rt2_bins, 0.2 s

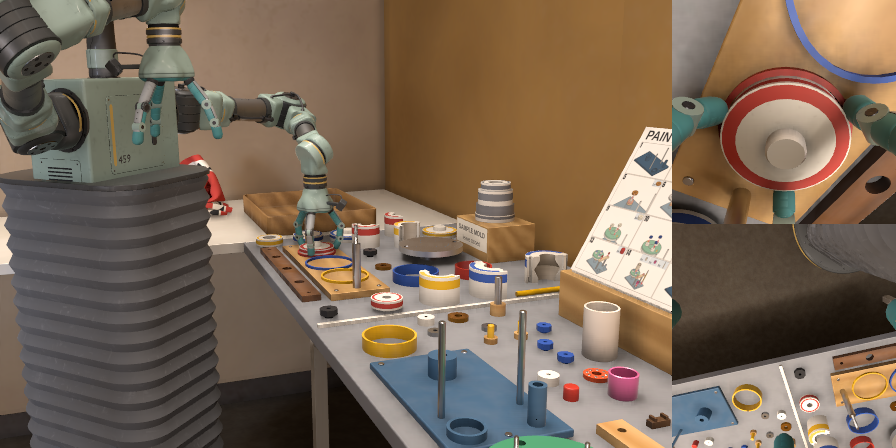R 342 -171 370, 0 0 -100, 0 100 0, 142, tips 0 -82 147, 71 41 147, -71 41 147. L 319 386 36, 0 0 -100, 25 -97 0, 86, tips 0 53 147, 44 -26 147, -43 -25 147. Base. Camera 1186 -1165 473, -45 87 -21, 89 46 -2

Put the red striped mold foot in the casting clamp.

0 128 128 128 128 128 128 0 128 128 128 128 128 128 128 128 128 128 129 130 128 128 128 84 128 132 128 132 126 128 124 126 128 128 128 128
